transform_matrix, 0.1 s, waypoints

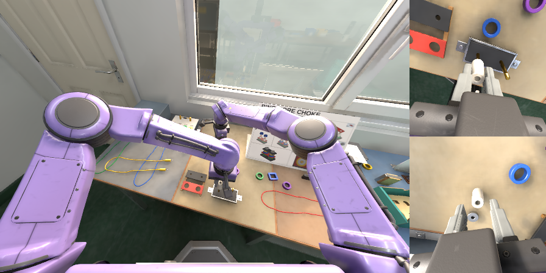R 613 -74 827, 0 -1 -100, -99 -14 0, 39. L 370 -63 852, 0 0 -100, -13 -99 0, 21. Base. Head 0 47. Camera 130 0 1391, 68 0 -73, 0 -100 0
right matrix: 0.141 -0.990 -0.003 0.613 -0.990 -0.141 -0.005 -0.074 0.005 0.004 -1.000 0.827; gripper: 0.039
left matrix: 0.992 -0.129 -0.001 0.370 -0.129 -0.992 -0.001 -0.063 -0.001 0.001 -1.000 0.852; gripper: 0.021
base: 0.000 0.000 0.000
head: 0.001 0.821

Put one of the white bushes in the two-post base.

right matrix: 0.141 -0.990 -0.004 0.612 -0.990 -0.141 -0.001 -0.074 0.000 0.004 -1.000 0.828
left matrix: 0.992 -0.129 -0.001 0.371 -0.129 -0.992 -0.001 -0.063 -0.001 0.001 -1.000 0.840; gripper: 0.017
head: 0.003 0.820
